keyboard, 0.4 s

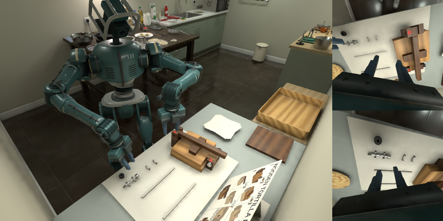R -156 701 559, 33 94 -6, 31 -5 95, 32. L 27 594 664, 0 100 1, 92 0 40, 48. Base. Camera 824, 0 59 81, 100 -1 0

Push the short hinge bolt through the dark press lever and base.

R> d5 f7 w2 i1 e16 l1
